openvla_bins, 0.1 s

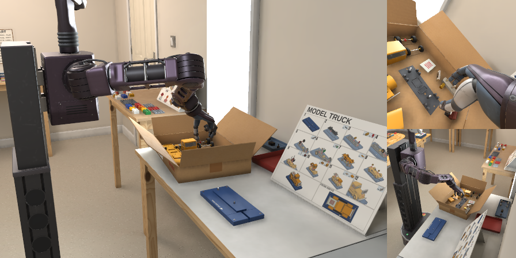R 40 28 1505, 1 96 28, 86 -15 49, 48, tips 13 11 105, 20 72 106, 5 71 105, -8 34 55, -18 33 49. Base. Camera 575, -1 -96 -28

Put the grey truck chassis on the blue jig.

130 140 130 129 140 133 188 128 128 128 128 128 128 128 128 128 128 128 128 128 128 128 128 128 128
